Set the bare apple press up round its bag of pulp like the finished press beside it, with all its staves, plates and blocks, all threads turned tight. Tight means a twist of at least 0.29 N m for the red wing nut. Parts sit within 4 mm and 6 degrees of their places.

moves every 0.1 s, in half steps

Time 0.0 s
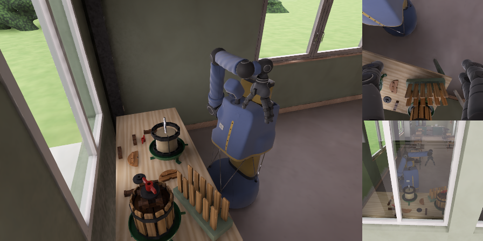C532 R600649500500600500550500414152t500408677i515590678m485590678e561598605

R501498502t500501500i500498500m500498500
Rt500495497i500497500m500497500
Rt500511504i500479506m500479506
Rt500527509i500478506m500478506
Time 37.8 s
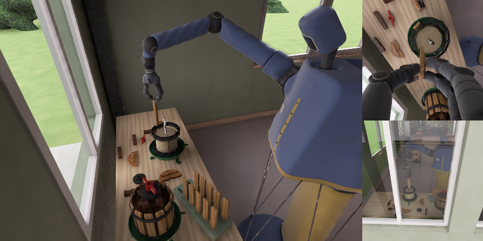C532 R449647553503600498596497471005t500485676i515513678m485513677e551542588

R466498584503530500500e485498481
R472534569503532500500e478522491
R482554542503524500500
R494552515503514500500
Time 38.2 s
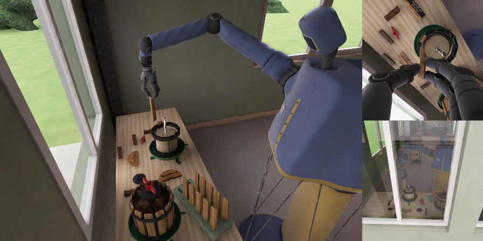C532 R443652568503600498588496452005t500485676i515513678m485513677e548544587

R500530500501506502500
R504508495
hold
hold
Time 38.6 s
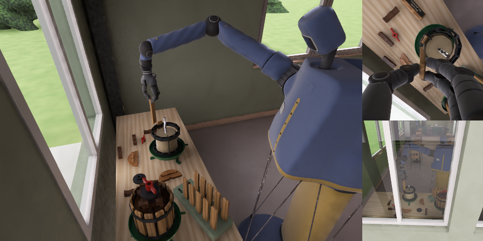C532 R443656568503600498587497450005t500485676i515513678m485513677e548546588

hold
hold
R502516499
R503532500
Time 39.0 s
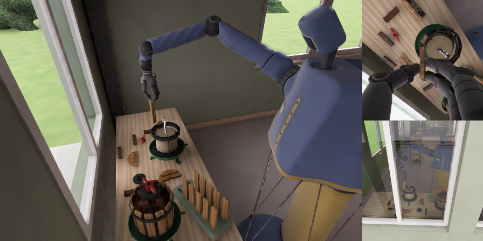C532 R443657568502600498587497450005t500485676i515513678m485513677e548547588

R504542499
R503538498
R503524498
R502506496
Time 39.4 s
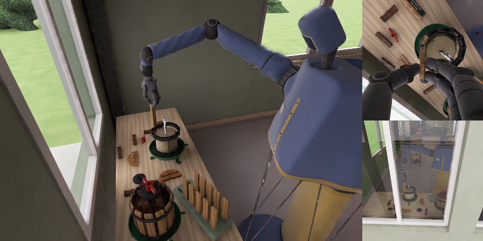C532 R443665569503600498587497450005t500485676i515513678m485513677e547551590

hold
hold
hold
hold
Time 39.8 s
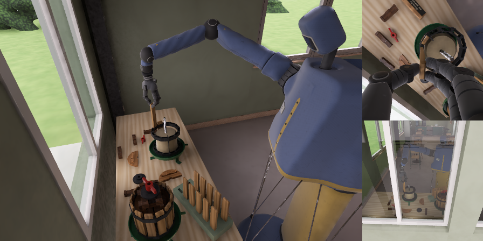C532 R443665568502600498587497450005t500485676i515513678m485513677e547551590

R503540498
R502584496
R503606498e475560504
R500598497e476570508
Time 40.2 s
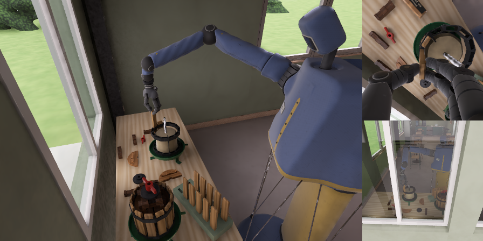C532 R443682568503600498587496450005t500485676i515513678m485513677e544559591

R502592496501500502500e481580515
R505592496e481580512
R503574498
R503560498
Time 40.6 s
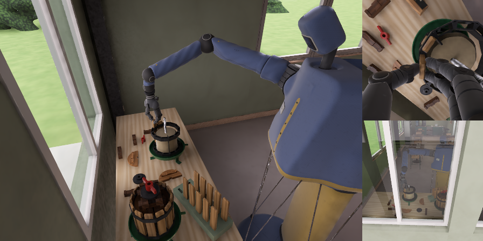C532 R443700568503600499587497450005t500485676i515513678m485513677e541572593

R502548496
R503540498e491542502
R503522498e491538502
R502504499e494520499
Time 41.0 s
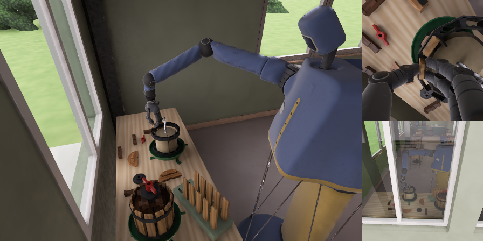C532 R443708568503600499587497450005t500485676i515513678m485513677e540579594

Re494508495
hold
Rt500520491i500483493m500484494
Rt500507497i500494498m500495498
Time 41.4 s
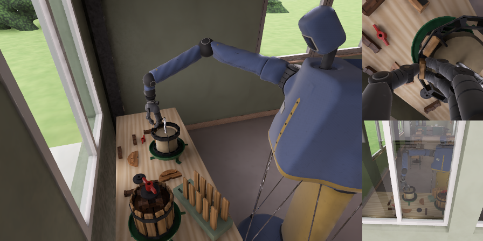C532 R443707568502600499587497450006t500485676i515513678m485513678e540579594

R502494499t500499500i500501500m500501500
Rt500498500i500502500m500502500
R503494498t500497500i500503500m500503500
R503492498t500496500i500504500m500504500
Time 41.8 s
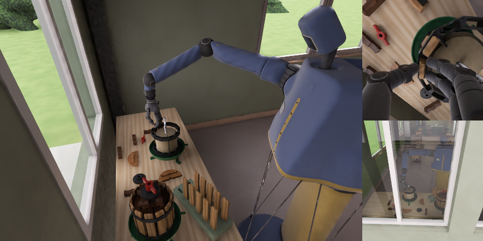C532 R443707568502600499587497450012t500482676i515516678m485516678e540579594

R502486496t500493500i500507500m500506500
R502470496t500495500m500506500
R502448496500498500500m500504500
R504416492500490500500
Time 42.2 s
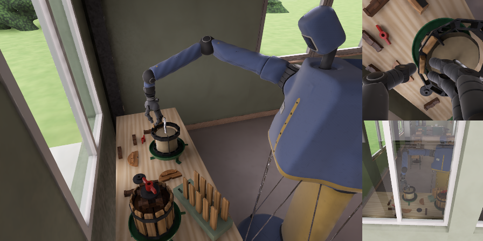C532 R443700568502600499587497451024t500476676i515522678m485522678e541576595

R511394484500482500500
R522390466500474500500
R534402449500470500500t500499501e515436491
R545428427500470500500
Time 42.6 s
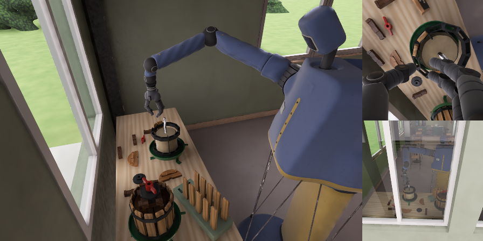C532 R448679561501600499595498468025t500475676i515523678m485523678e546562595

R555454410499470498500
R561482402499474498500
R563498401499476498500
R564512400500478500500
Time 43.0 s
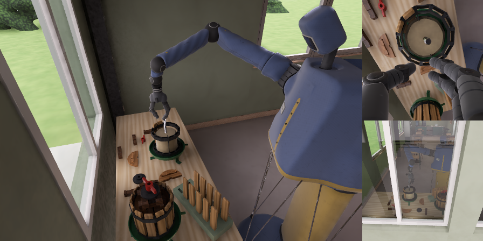C532 R460676541501600499599498487025t500475677i515523678m485523678e549556595

R564514400500478500500e491498489
R564516400499480498500e486500485
R565516397499480498500e482506483
R564518400499480498500e480508480
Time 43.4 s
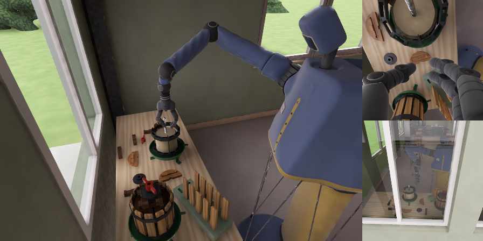C532 R473680521501600500600499501025t500475677i515523678m485523678e546555592

R564518403499478498500e477508477
R563516401498478501500e475504471
R563514398498480501500e472504466
R564514400500480500500e468506462
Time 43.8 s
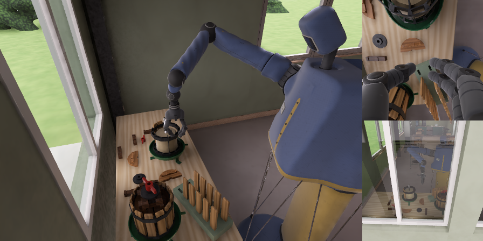C532 R486684501500600500599500516025t500475677i515523678m485523678e541555585

R563516401499480498500e464508457
R563518401499478498500e463508452
R563516401499478498500e463508448
R563520401500478500500e461512442
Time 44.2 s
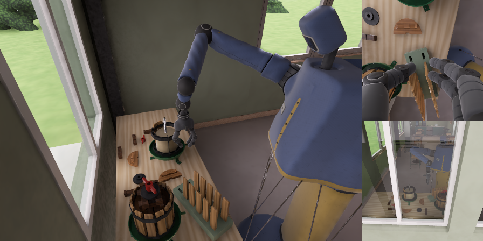C532 R499688481501600500595499532025t500475677i515523678m485523678e533556574

R561526402498478501500e458516436
R557544411500476500500
R550562424500476500500
R541584441499474498500
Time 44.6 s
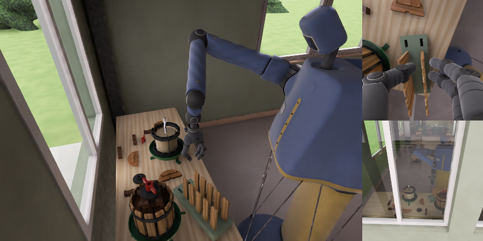C532 R510699463500600501588500547025t500475677i515523678m485523678e524561559

R527594459497476500500
R516584478498482501500e473562475
R508562491498488501500e485540487
R503530498e494522495
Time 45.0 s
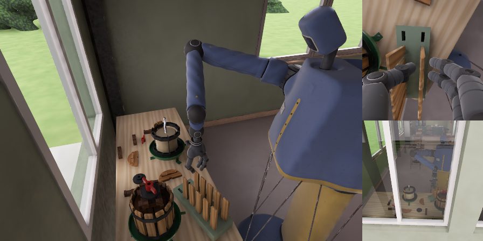C532 R513715460500600500582500558025t500475677i515523678m485523678e518572552

Re498514504
hold
R502498499
R500500497t500505500i500495500m500496500
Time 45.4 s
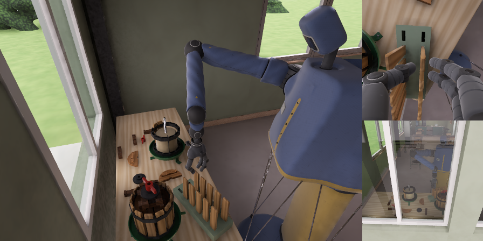C532 R513715460500600500582500558025t500475677i515523678m485523678e517573552

R500512497t500506500m500495500
R502524499t500506500i500495500m500495500
R502532499t500506500i500494500m500495500
R502528499t500506500i500495500m500495500
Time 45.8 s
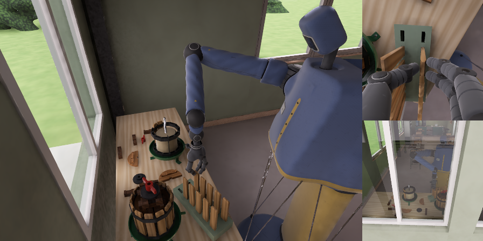C532 R513721460500600500582500558011t500483677i515516678m485517678e516577551

R503518498t500506500i500494500m500495500
R503506498t500502499i500499499m500499499
Rt500511494i500491496m500492496
Rt500521489i500483492m500484493
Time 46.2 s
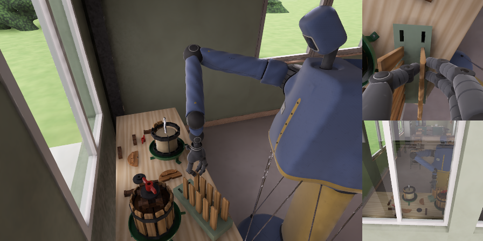C532 R513722460500600500582500558007t500485676i515515678m485515678e516579551

Rt500528485i500478490m500478491
Rm500479491
hold
R500492497
R500474497
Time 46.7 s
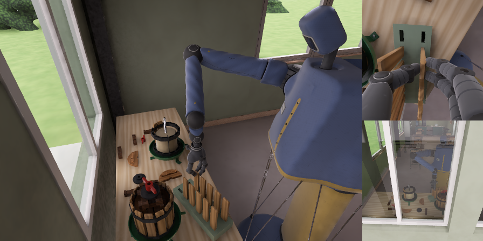C532 R513722460500600500582500558006t500486676i515514678m485514677e516579551

R502452499
R502422499
R500400500500504500500e525428516
R492388506500510500500
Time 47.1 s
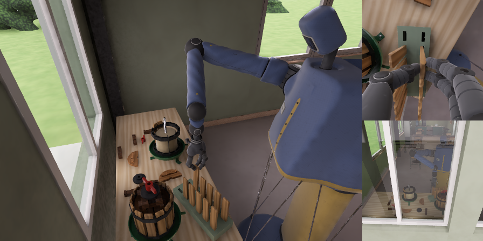C532 R513708460500600500582500557006t500486676i515514678m485514677e519568554

R486390518502512499500
R473398534502514499500
R462410549502514499500e544448554
R450426563502516499500e546456560
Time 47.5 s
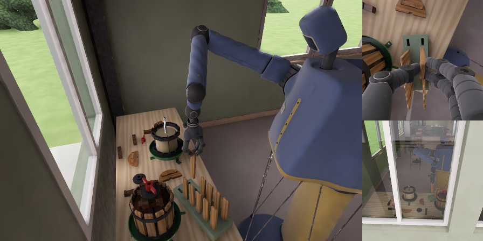C532 R507687467500600500587500549006t500486676i515514678m485514677e528555563

R445440573502514499500e545468561
R441452578502512499500e541480557
R437458582500512500500e539486554
R438462580500514500500e535488546
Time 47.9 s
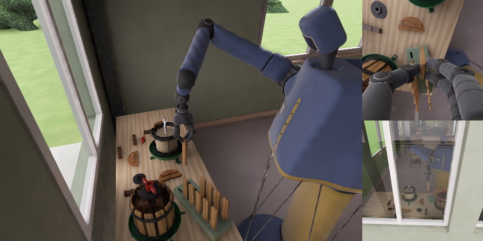C532 R495677483501600500592499540006t500486676i515514678m485514677e537549574

R437460582502514499500
R438462580502512499500
R439462582503512500500
R438462583501512502500
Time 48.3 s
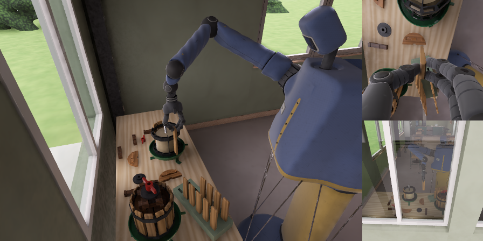C532 R481669501502600500595498531006t500486676i515514678m485514677e543547582

R438460583501512502500e520490520
R438460583503512500500e517488512
R438460580503512500500e509490505
R437460582502514499500e505496504
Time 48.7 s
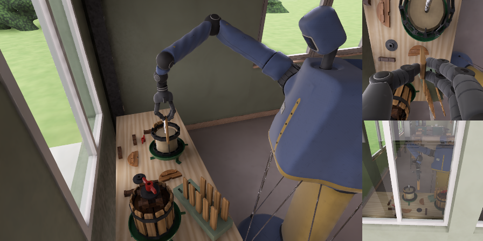C532 R468662519502600500597498523006t500486676i515514678m485514677e547544586

R437458582503514500500e503494500
R438462580503512500500e498496494
R438462580501512502500e494496489
R437462582501512502500
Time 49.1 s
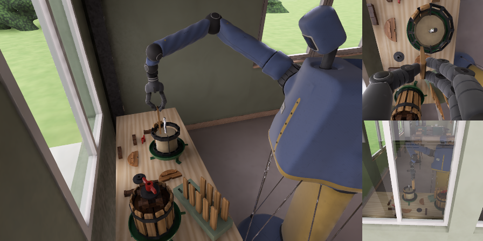C532 R454654536503600499599497514006t500486676i515514678m485514677e548543585

R439464582503512500500
R441480581503514500500
R445502573503516500500
R464528548503514500500
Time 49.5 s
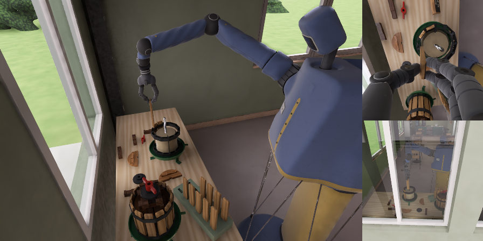C532 R442650553504600499600497504006t500486676i515514678m485514677e544544582

R485540519
R498530501501504502500
R505508496501502502500
R504496495
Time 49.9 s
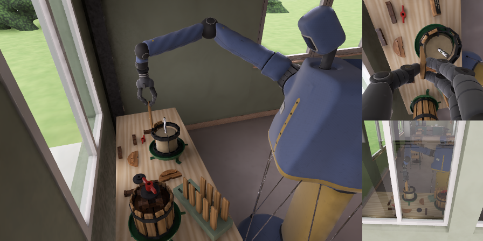C532 R439656557504600500600496499006t500486676i515514678m485514677e543548582

hold
hold
hold
hold
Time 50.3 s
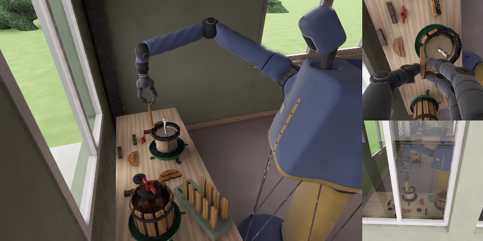C532 R439656556503600500600497500006t500486676i515514678m485514677e542548582

hold
hold
R502512496
R502528496
R502542496
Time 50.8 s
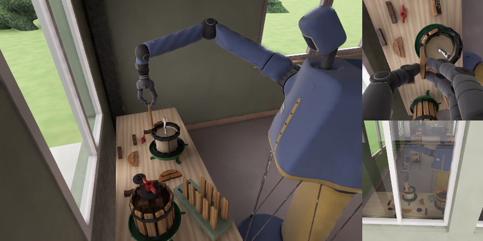C532 R439659556503600500600497500006t500486676i515514678m485514677e542550583

R500540497
R503524498
R503504498
hold
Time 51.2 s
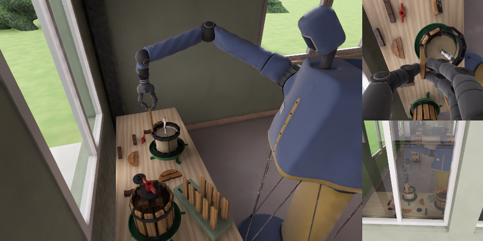C532 R439665556503600500600497499006t500486676i515514678m485514677e541553584

hold
hold
hold
R502540499t500525487i500478490e486526498
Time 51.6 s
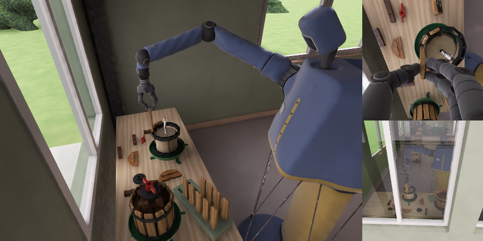C532 R439665556503600500600497500006t500486676i515514678m485514677e541553584

R502584499498500501500e482550506
R504608499
R502600499
R503594498
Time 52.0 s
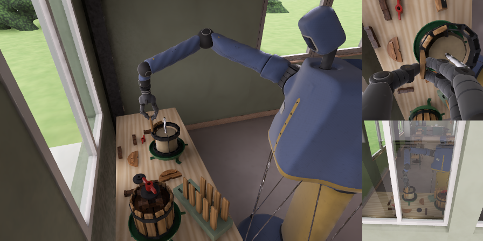C532 R439687556503600499600497500006t500486676i515514678m485514677e538563585

R503590498
R503578498
R503562498
R502548496
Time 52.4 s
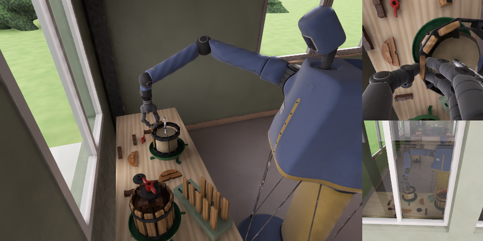C532 R439703556503600499600497500006t500486676i515514678m485514677e535574586

R503538498e491550505
R502522499e494542505
Re496524501
hold
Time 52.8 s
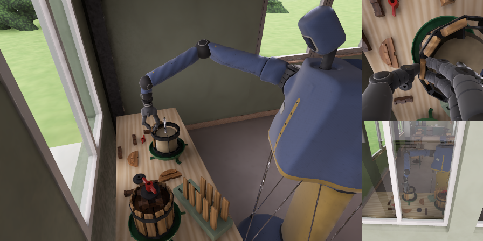C532 R439708556503600499600497499006t500486676i515514678m485514677e535580588

hold
R502496496t500519491i500483493m500484493
R502494496t500507497i500494498m500494498
Rt500499500i500501500m500501500
R502494499t500498500i500502500m500502500
R502492499t500497500i500503500m500503500
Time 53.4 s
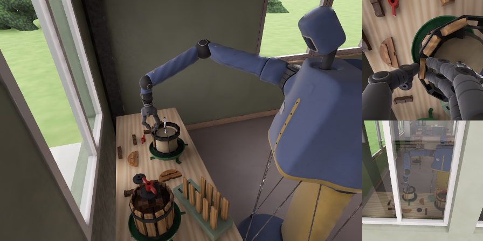C532 R439707556503600499600497500010t500484676i515516678m485516678e535579588

R502486499t500497500i500504500m500504500
R503470498t500493500i500506500m500506500
R502450496
R505422491500494500500
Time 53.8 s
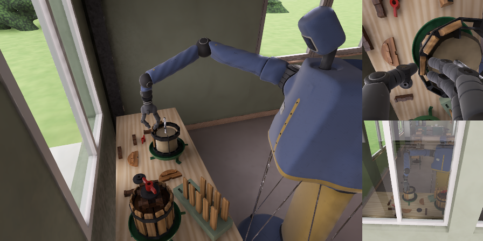C532 R439702556502600499600498500021t500477676i515521678m485522678e536577588

R511404479500488500500
R523406455500484500500i500501500
R536426432499482498500
R544460413499482498500
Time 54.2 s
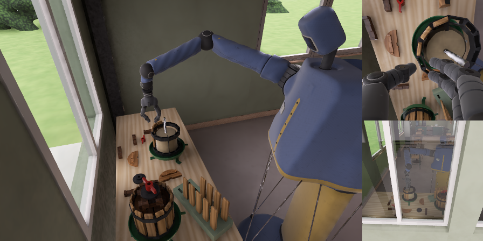C532 R443684548502600499599498510024t500476676i515523678m485523678e539566588

R550488404502484499500e495484486
R553510401502486499500e488496484
R552516400500488500500e486506485
R553522401497488500500e485510484
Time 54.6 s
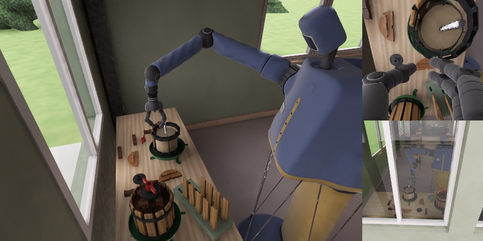C532 R454685529502600500598498520024t500476676i515523678m485523678e538563586

R553522401497486500500e483512481
R553518401500486500500
R553520399500488500500
R553520399500488500500
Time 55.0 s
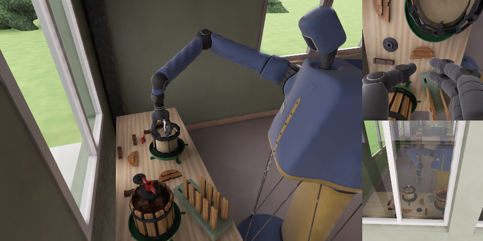C532 R464690509501600500596499529024t500476676i515523678m485523678e534564581

R553522401498488501500
R553520401498486501500e472512461
R553520401499486498500e469510453
R552520400499488498500e467514450
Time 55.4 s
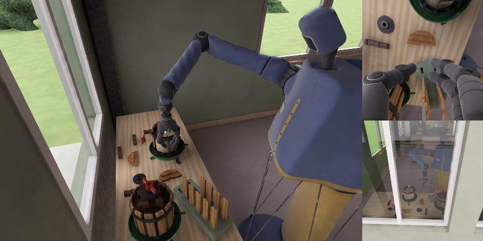C532 R475695488501600500592499539024t500476676i515523678m485523678e529566572

R552522400500488500500e466518446
R551522403498488501500e469518446
R553520401498488501500
R553520401500488500500
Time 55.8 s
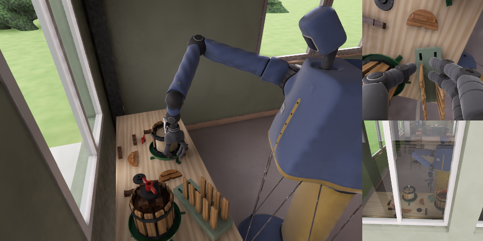C532 R486700468500600500589500546024t500476676i515523678m485523678e522569560

R553524401500486500500
R546540412500486500500
R538556428498486501500
R526560455500488500500
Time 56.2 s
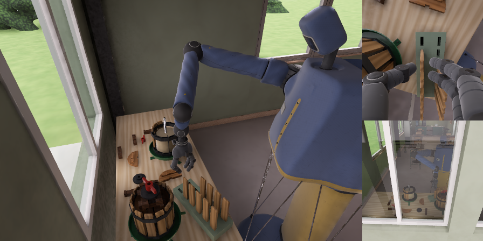C532 R495708450500600500584500555024t500476676i515523678m485523678e515575545

R513552480500492500500e486534475
R505530494
hold
hold
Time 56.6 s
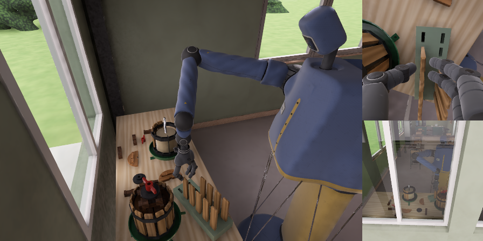C532 R497715448500600501582499558024t500476676i515523678m485523678e513579542

hold
R500510497t500504500i500496500m500496500
R500524497i500495500
R502532499t500504500i500495500m500496500
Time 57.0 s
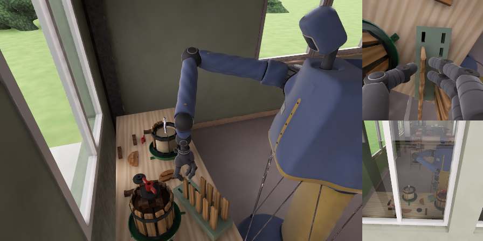C532 R496718448500600500582500558019t500479676i515520678m485520678e513581541

R503530498t500504500i500495500m500496500
R503518498t500504500i500495500m500496500
Rt500504500i500495500m500496500
Rt500504500i500495500m500496500
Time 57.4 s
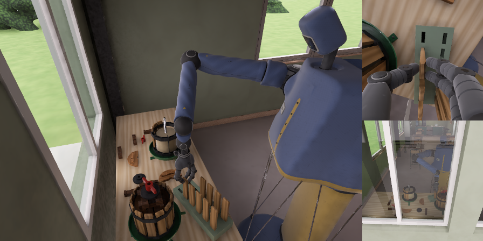C532 R497722448500600500582500558010t500483677i515515678m485516678e512584541

Rt500501500i500499500m500500501
Rt500510496i500492497m500493497
Rt500520490i500484492m500485493
Rt500527485i500478489m500478490
